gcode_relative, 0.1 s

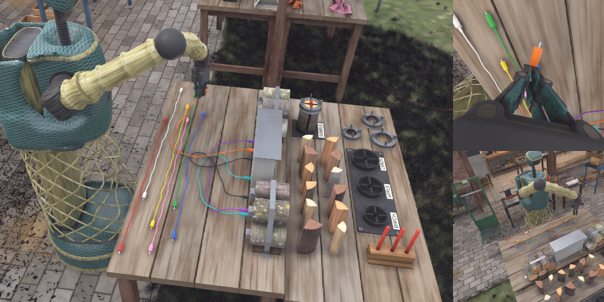R 601 192 119, -1 0 -100, 74 -68 -1, 5. Base. Camera 710 -1628 1405, 2 74 -68, 100 2 5

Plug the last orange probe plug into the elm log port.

G91 G1 X25.3 Y-8.3 Z0.0 A0.1 B0.1 C-6.6 S0.2
